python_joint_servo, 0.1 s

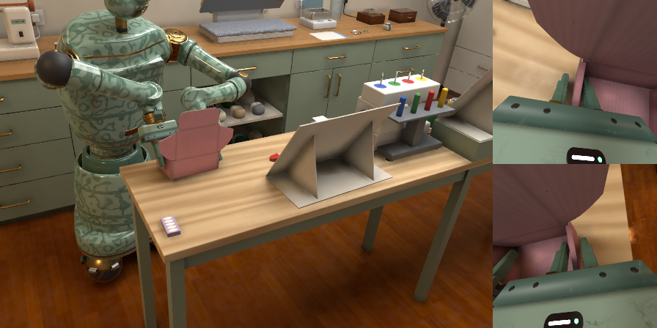R joints 135 27 -123 124 -144 89 -91, 562 -142 816, 56 -16 -81, -24 -97 3, 24. L joints 89 21 -80 109 65 -102 103, 611 14 786, 65 -14 -75, -22 -98 -1, 24. Torso joints 137. Base. Camera 1482 -847 1515, -55 65 -52, 74 67 5
right.servo_j([2.349, 0.473, -2.139, 2.162, -2.505, 1.553, -1.587])
right.gripper.move(0.024)
left.servo_j([1.548, 0.366, -1.395, 1.903, 1.126, -1.788, 1.796])
left.gripper.move(0.024)
torso.move(0.137)
base.move(0.000, 0.000, 0.000)

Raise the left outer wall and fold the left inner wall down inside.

right.servo_j([2.396, 0.572, -2.038, 2.055, -2.152, 1.500, -1.867])
left.servo_j([1.549, 0.371, -1.392, 1.923, 1.109, -1.797, 1.810])
